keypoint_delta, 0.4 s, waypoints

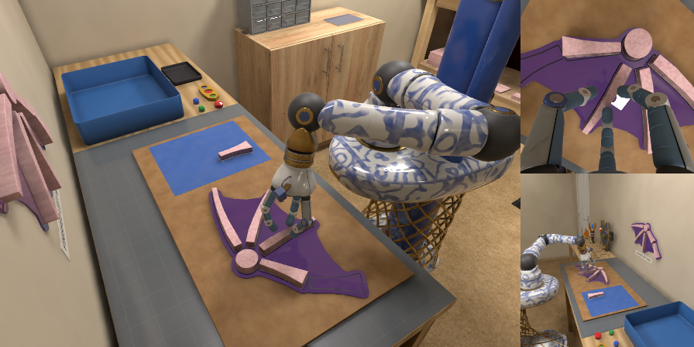R 37 562 483, -16 94 -29, -60 14 79, 34, tips 0 -25 146, 22 13 147, -22 13 146. Camera 624, -2 65 76, 100 4 0

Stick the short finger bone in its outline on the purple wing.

R513517516483474460476484463t500500500i500500500m500500500
